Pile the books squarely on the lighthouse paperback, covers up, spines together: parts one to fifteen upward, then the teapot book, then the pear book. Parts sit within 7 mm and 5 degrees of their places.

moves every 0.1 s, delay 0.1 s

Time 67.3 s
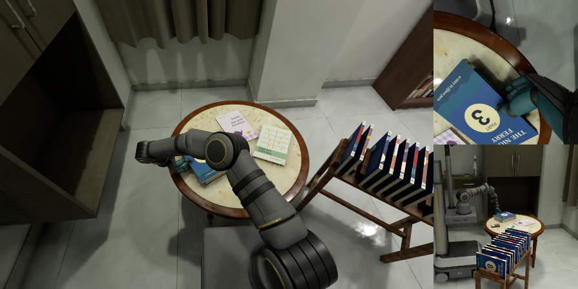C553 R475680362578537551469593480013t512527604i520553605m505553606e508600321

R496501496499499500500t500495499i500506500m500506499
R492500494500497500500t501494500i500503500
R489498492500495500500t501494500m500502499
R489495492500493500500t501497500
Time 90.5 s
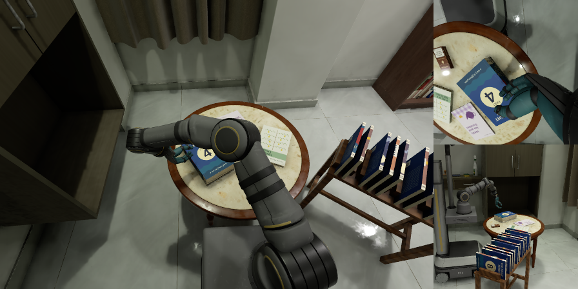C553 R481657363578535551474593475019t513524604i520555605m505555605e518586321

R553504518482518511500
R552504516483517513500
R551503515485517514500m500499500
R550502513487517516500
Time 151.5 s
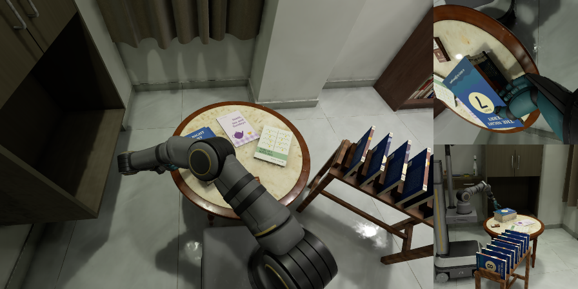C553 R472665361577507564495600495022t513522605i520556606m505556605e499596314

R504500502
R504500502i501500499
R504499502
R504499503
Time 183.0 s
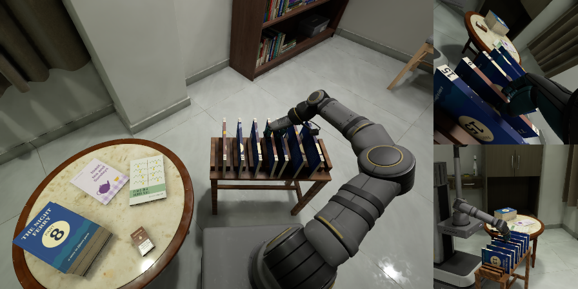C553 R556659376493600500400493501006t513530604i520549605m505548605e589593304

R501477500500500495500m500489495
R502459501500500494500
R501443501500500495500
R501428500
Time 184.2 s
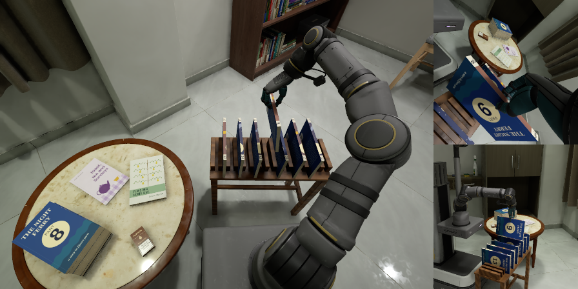C553 R547617380516599502402516490006t513530604i519548605m505547605e573574308

R457507511504491479500
R456509509505491478500
R456510507505492478500
R455510504506493477500
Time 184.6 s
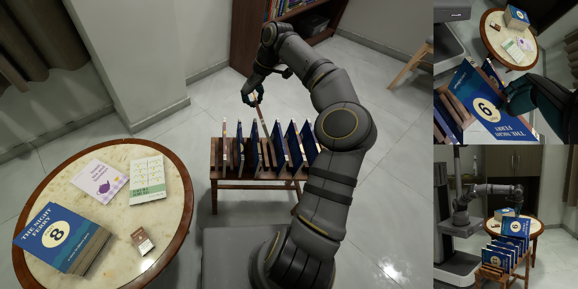C553 R533619385539592509410540481006t513530604i519548605m505547605e560572314

R455509501507493476500
R455508496508494475500
R455507493508494475500
R454507488509494475500e459501501
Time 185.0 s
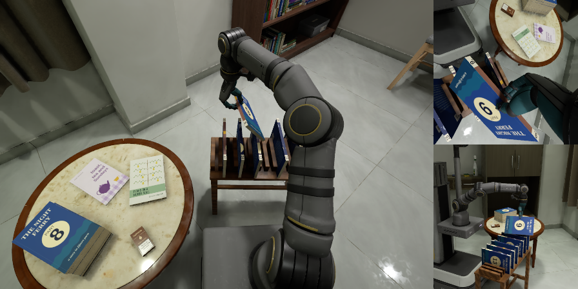C553 R519623386561577519427564478006t513530604i519548605m505547605e545572317

R453506484509494475500
R453506478510493475500
R452507474510492476500
R452509469511491477500
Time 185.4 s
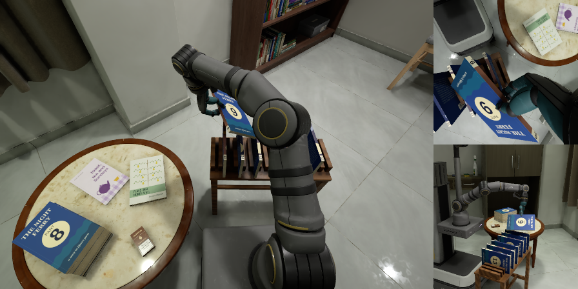C553 R502625380581549533454587482006t513530604i519548605m505547605e527573316

R452512466511491478500
R452514463511490479500t500521491i499491497m500491496
R454516462511489480500
R461514467509490484500
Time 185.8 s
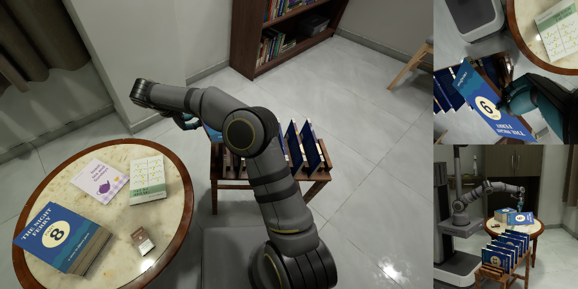C553 R485628369586523547480597490006t513530604i519548605m506547605e513576313

R471511475507493488500
R484506486
hold
R499500499500499499500
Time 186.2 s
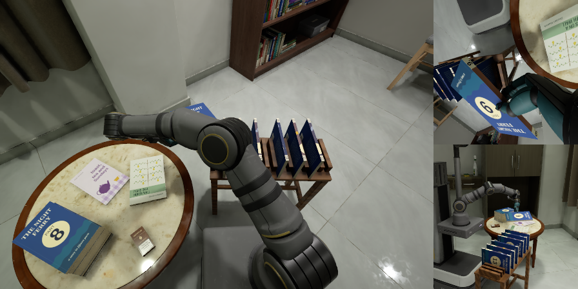C553 R476631362584507554494600496006t513529604i519548605m507547605e505579310

R501499500
hold
hold
hold
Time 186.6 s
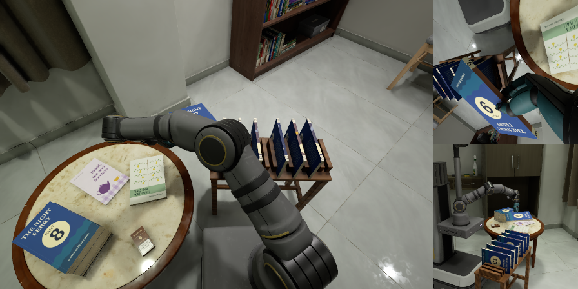C553 R476631361583507555494600496006t513529604i519548605m507547605e505579310

hold
hold
R502499501e502502503
hold
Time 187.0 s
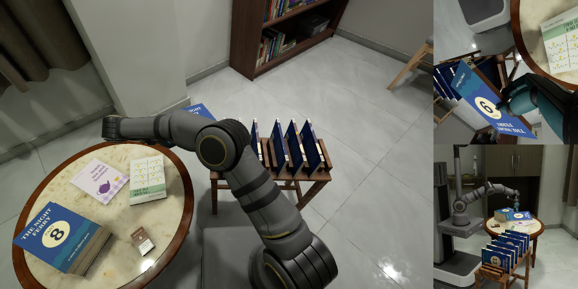C553 R476631361583507555494600496006t513529604i519548605m507547605e505579310

hold
hold
hold
B499502503
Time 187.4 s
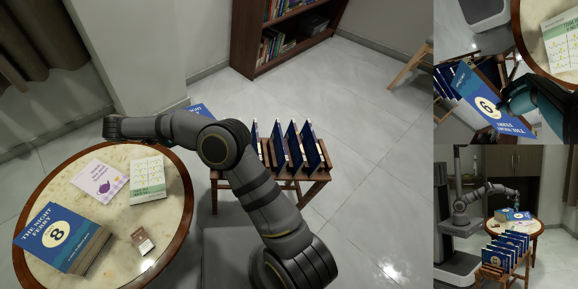C553 R476631362583507555494600496006t513529604i519548605m507547605e506579311

B498509512
B495518526
B492528540
B489536553
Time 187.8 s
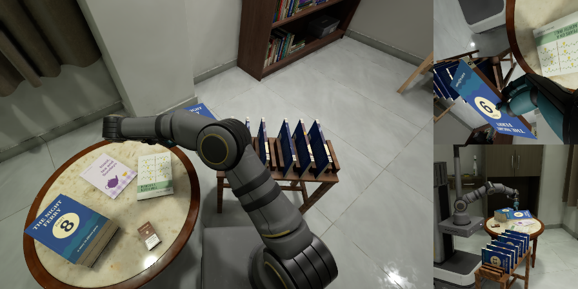C553 R476631362583507555494600496006t513529604i519548605m507547605e506579310

B487543563
B485548571
B484551576
B483553579
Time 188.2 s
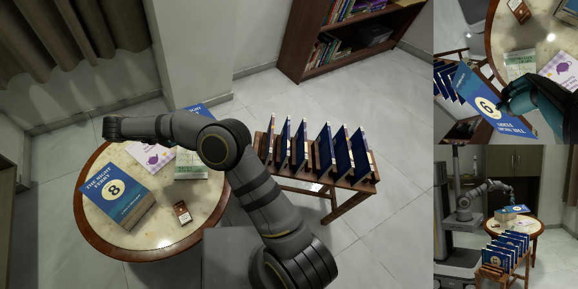C553 R476631362583507555494600496006t513529604i519548605m507547605e506579311

B483553578
B484551575
B485547570
B487541562
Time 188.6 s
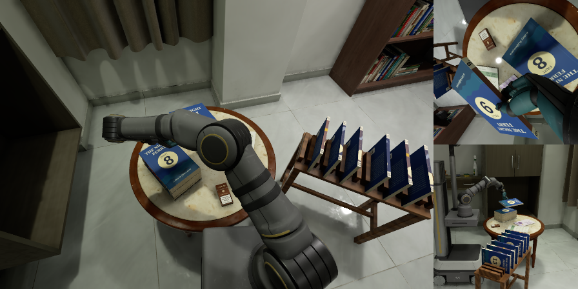C553 R476631362583507555494600496006t513529604i519548605m507547605e506579311

Ri500492497m498491496 B490534551
B493526538
B495517525
Rt501522491i498494498
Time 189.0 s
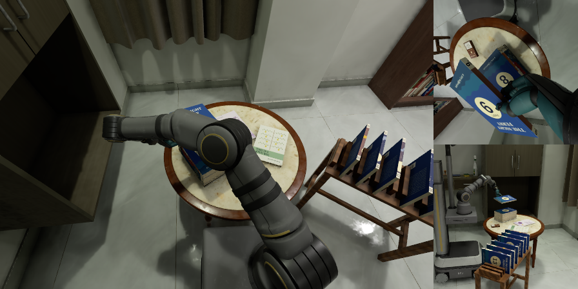C553 R476631362583507555494600496006t512529604i521547605m505548605e508579311

hold
hold
hold
Ri499492497
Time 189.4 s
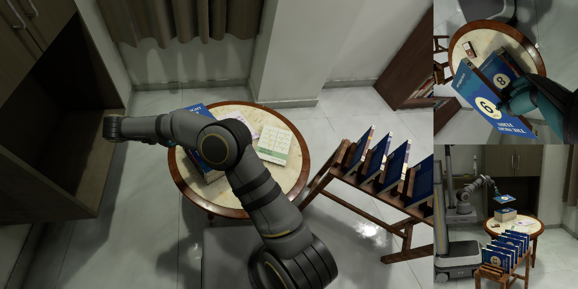C553 R476631362583507555494600496006t512530604i520548605m505548605e506579311

hold
hold
hold
hold
hold
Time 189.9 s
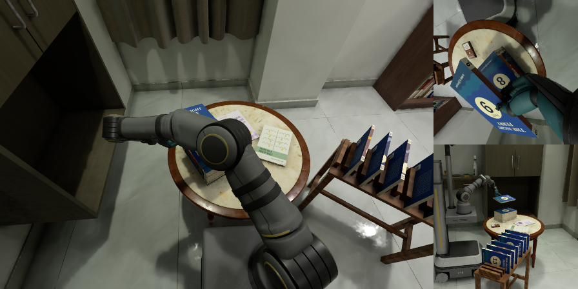C553 R476631362583507555494600496006t512529604i520548605m505548605e506579311

R501508500
R501518500
R501536500
R500550500
R500556500
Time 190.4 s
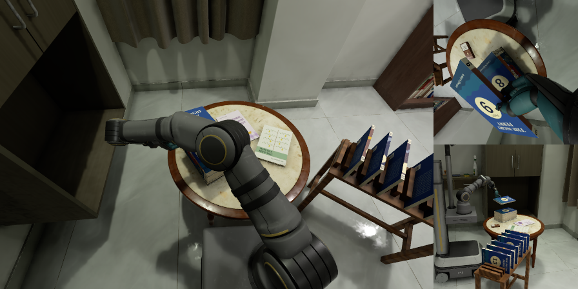C553 R476637362583507555494600496006t512529604i520548605m505548605e505581312

R501555500
R501546500500500500500
R500538500
R500528500
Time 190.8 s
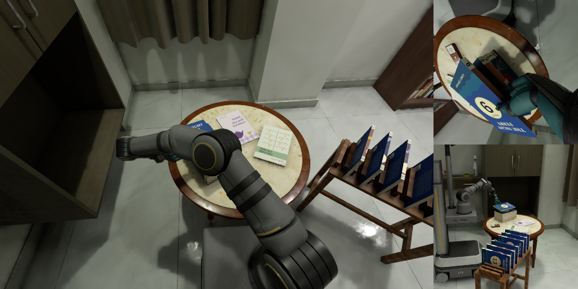C553 R476657362583507555495600496006t512529605i520548605m505548605e501592313

R500521499e497516503
R500513499
hold
hold
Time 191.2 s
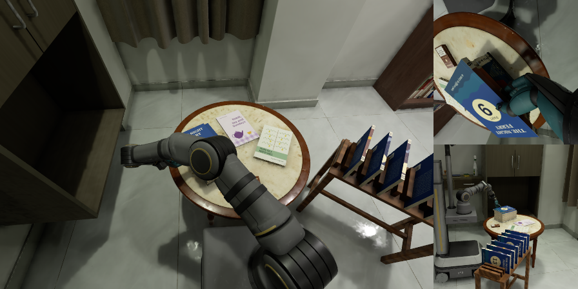C553 R476664361583507555495600496006t512530604i520548605m505548605e500596314

hold
R500500500t502516494i499494498m500493497
Rt500506498i499498499m500498499
R500501500t500499500i500501500m500501500
Rt500499500i500501500
R500501499t500499500i500502500m500502500
R498500498t500499500i500503500m500503500
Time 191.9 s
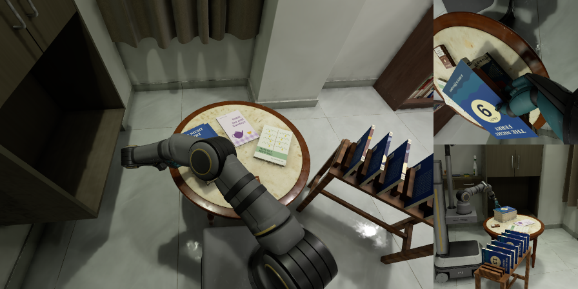C553 R475664362583507555495600496010t512527605i520549605m505549606e500597314

R494500495500499500500t500496499i500506500m500506500
R489499492500497500500t500494499i500506500m500506500
R486498490500495500500
R487495490500493501500t500498500
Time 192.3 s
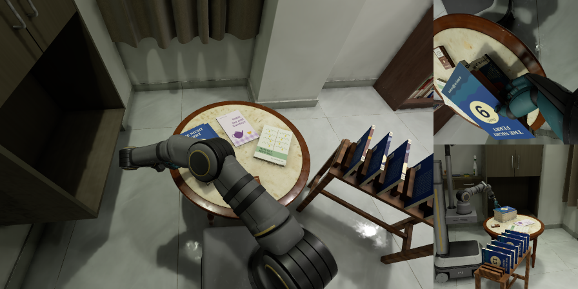C553 R474664360583507556495600496019t512523604i520554605m505554605e499597313

R490489494500491501500
R494483499500490500500
R500485504500492500500
R505491506500495500500t500501500
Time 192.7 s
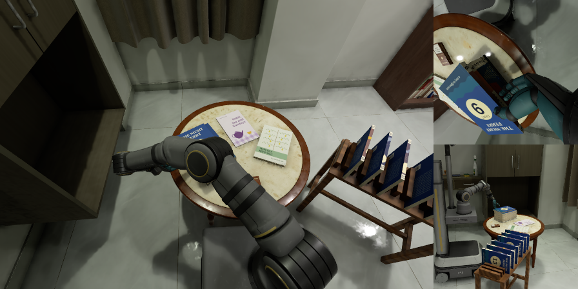C553 R469662358577507563495600496023t512521604i520556605m506556606e498594312

R506497506
R506499505500499500500
R504499503
R504499503
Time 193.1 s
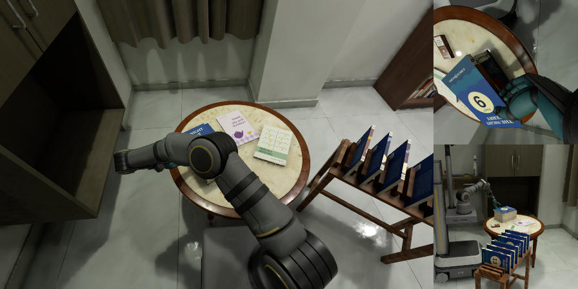C553 R471660360574507567495600495022t512522604i520556605m506556606e500590313

R504499502
R504500502
R504500502i499500501
R504500503
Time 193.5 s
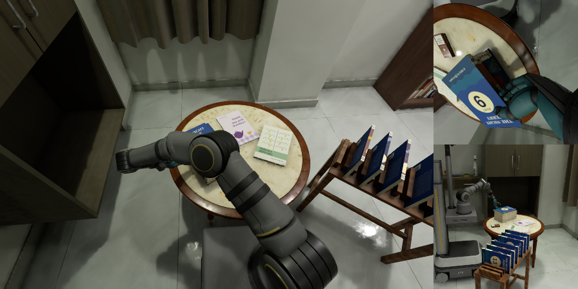C553 R472659361574507567495600495022t512522604i520556605m506556606e501590313

R504499503
R504499503
R504499502
R504500502i500500499
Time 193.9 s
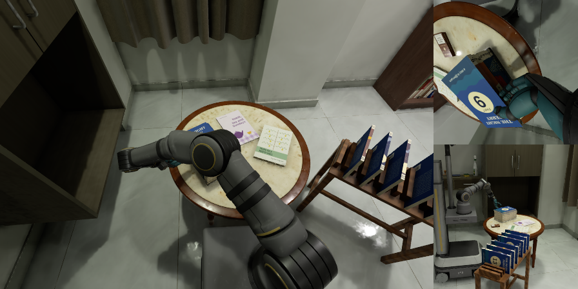C553 R473659362574507567495600495022t512522604i519557606m506556606e502590313

R504500502
R504500502
R504499502i501501500
R504499502
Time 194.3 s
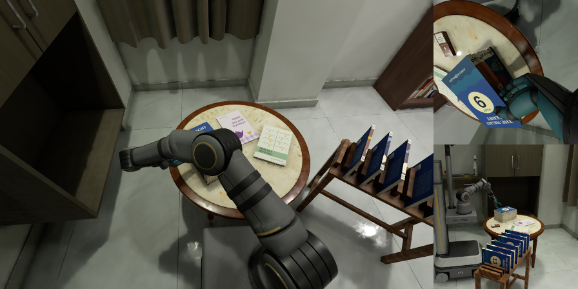C553 R474660362574507567495600495022t512522604i519556605m506556606e502589314

R503499502
hold
hold
hold
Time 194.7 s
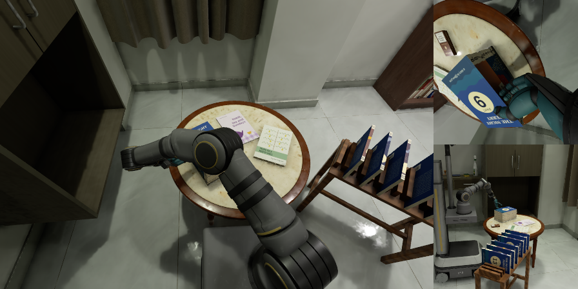C553 R475659363574507567495600495022t512522604i520557605m506556606e503589314

R494495495t500502500i500498500m500499500
R489488490t501504500m500497499
R489470489t500501500m500499500
R497454493498501501500t500503499i499498499m500497499e508477495
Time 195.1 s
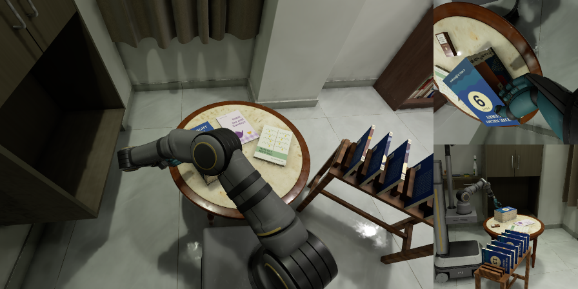C553 R472656360574507567495600495018t513525604i520555605m505554605e502587312

R515452502492506502500t500499500i500499500m500501500e522473502
R534461510486511504500m500501500e533476509
R549478516481516506500
R555492518479518509500
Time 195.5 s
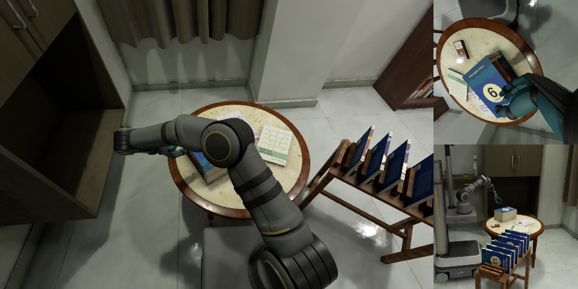C553 R478643361578516560491599486018t513524604i520554605m506555605e508581313

R556500517478518511500
R555504515479518512500
R553505512480517514500
R551505510482517516500
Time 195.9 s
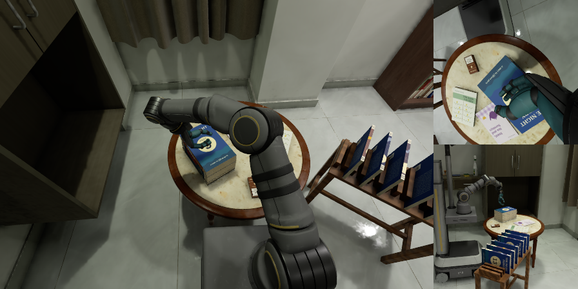C553 R499644366585541533471589464019t513524604i520554605m506555605e525577319

R549504508484517518500
R547504508486517519500
R545503508488517520500e546504504
R544502507490517521500e547505501
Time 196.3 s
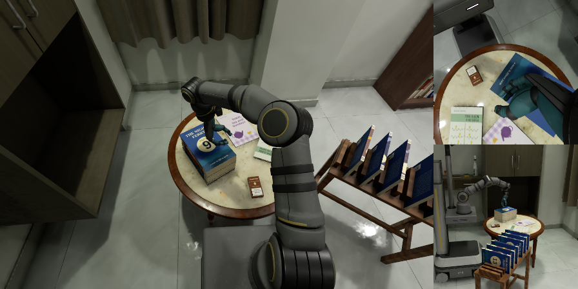C553 R515646368577563507445572457019t513524604i520554605m506555605e540577321

R543501507492517522500
R542500507494518523500
R541499508497518523500
R542498509499518523500
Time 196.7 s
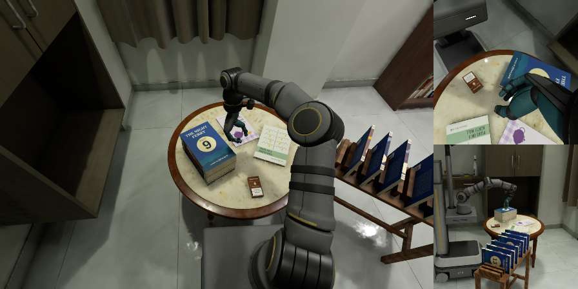C553 R527647370560579489423554465019t513524604i520554605m506555605e552578320

R543497510502518522500
R543496510504518522500
R545495510506518522500
R546495510508518521500
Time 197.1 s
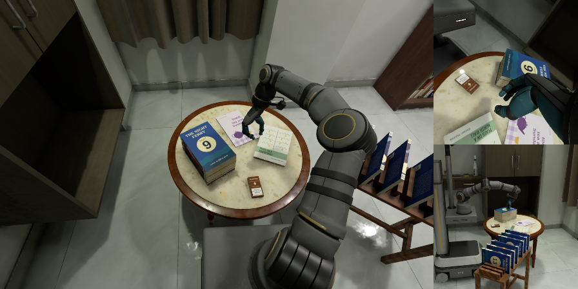C553 R542646373531593481405528487019t513524604i520554605m506555605e570580314

R549494510510519520500
R550494510512519519500e540511473
R553494510513520518500
R553495509514519517500
